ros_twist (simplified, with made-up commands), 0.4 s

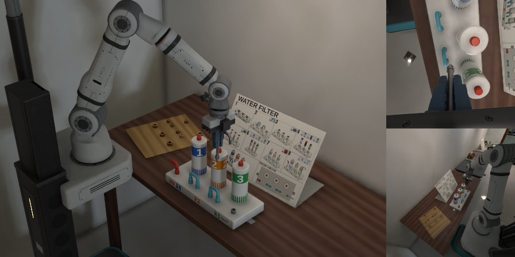R 352 -351 272, -1 1 -100, 100 -7 -1, 9. Base. Camera -796 -1515 1375, 56 63 -54, 75 -67 0

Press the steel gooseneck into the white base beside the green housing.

twist: {linear: {x: -0.030, y: -0.152, z: -0.167}, angular: {x: 0.00, y: 0.00, z: 0.10}}
gripper: {position: 0.000}
cmd_vel: {linear: {x: 0.000, y: 0.000}, angular: {z: 0.000}}
